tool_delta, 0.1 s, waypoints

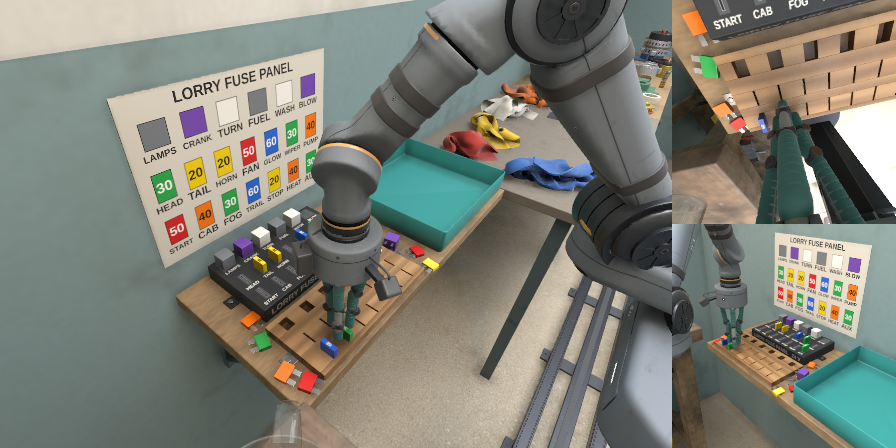R 23 500 383, 0 100 -1, 17 1 99, 19. Base. Camera 542, 2 61 79, 100 -3 0

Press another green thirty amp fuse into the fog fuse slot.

R501500502499501500488 B500500500
